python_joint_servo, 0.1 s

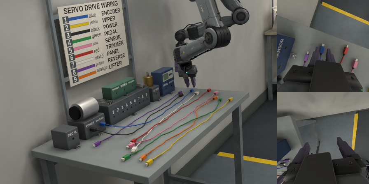R joints -39 4 -6 121 11 -76 14, 221 -238 907, 9 -2 -100, -29 -96 -1, 94. L joints -22 22 -39 106 -39 -54 -19, 126 8 866, -7 -42 -91, -99 16 0, 26. Torso joints 638. Base. Camera -197 2014 1411, 29 -92 -27, -96 -27 -11
right.servo_j([-0.679, 0.070, -0.110, 2.108, 0.191, -1.332, 0.240])
right.gripper.move(0.094)
left.servo_j([-0.391, 0.377, -0.681, 1.851, -0.687, -0.939, -0.332])
left.gripper.move(0.026)
torso.move(0.638)
base.move(0.000, 0.000, 0.000)

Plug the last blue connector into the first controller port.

right.servo_j([-0.680, 0.071, -0.111, 2.109, 0.192, -1.331, 0.241])
left.servo_j([-0.364, 0.371, -0.697, 1.798, -0.686, -0.916, -0.364])
